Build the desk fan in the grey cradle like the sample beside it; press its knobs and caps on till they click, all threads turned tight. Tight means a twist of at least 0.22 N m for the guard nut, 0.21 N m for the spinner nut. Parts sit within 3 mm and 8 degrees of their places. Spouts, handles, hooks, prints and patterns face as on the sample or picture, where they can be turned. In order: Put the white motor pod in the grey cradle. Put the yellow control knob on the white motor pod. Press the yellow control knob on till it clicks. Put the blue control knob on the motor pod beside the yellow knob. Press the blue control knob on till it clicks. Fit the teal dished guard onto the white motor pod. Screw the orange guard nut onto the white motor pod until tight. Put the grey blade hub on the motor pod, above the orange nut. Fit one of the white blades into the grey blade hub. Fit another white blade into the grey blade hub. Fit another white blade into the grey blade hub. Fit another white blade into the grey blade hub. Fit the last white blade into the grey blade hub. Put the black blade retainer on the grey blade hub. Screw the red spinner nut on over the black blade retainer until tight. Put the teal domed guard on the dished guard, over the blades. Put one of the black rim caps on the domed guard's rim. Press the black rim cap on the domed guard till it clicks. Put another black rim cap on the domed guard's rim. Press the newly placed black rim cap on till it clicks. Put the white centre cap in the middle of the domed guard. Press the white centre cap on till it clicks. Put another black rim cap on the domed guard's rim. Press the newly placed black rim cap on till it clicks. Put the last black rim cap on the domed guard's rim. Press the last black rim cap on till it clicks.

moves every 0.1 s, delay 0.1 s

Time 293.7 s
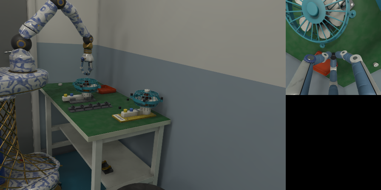C515 R406579668500600501422499563011t500486646i512507646m489506646e367463620

R520517491
R510518496
R503513499i489494494m509493494
R500506500
R499502500
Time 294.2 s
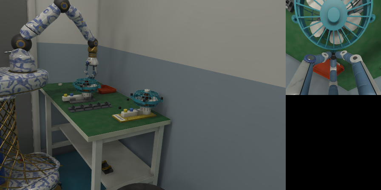C515 R411586665500600500422499563011t500486646i512507646m489506646e372467621

hold
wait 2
R500501500
R500503501
R500504502
R500505501
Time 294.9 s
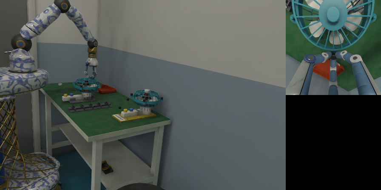C515 R411587666500600501422500563011t500486646i512507646m489506646e372468622

R500505500
R500505500
R500505500
R500505500
R500505500
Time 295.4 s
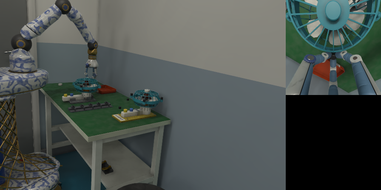C515 R411590666500600500422500563011t500486646i512507646m489506646e374469623

R500504500
R500503500
R500500500
hold
hold
